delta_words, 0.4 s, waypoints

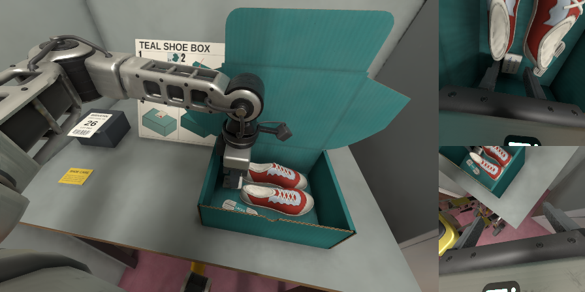R 342 163 52, -33 84 43, 79 0 61, 110. L 40 345 246, 0 100 0, -18 0 -98, 44. Base. Head 17 45. Camera 1216, 0 71 71, 100 0 0

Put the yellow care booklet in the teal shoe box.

R right 0 L left 17 up 81 near 22 tipaway 1 ccw 5 tipright 2 B500500500
